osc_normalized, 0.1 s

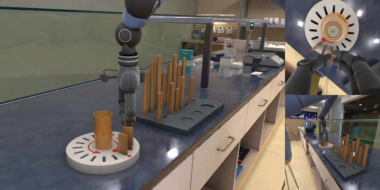R 631 207 117, 2 -4 -100, 62 -78 5, 3, tips 0 -14 176, 15 12 178, -15 11 178. Base. Camera 222 863 423, 46 -84 -28, -87 -49 2

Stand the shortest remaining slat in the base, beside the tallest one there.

[0.000, 0.000, 0.000, 0.000, 0.000, 0.000, 0.88, 0.000, -0.015, 0.001, 0.000, 0.013, 0.001, 0.000, 0.013, 0.001, 0.000, 0.000, 0.000]
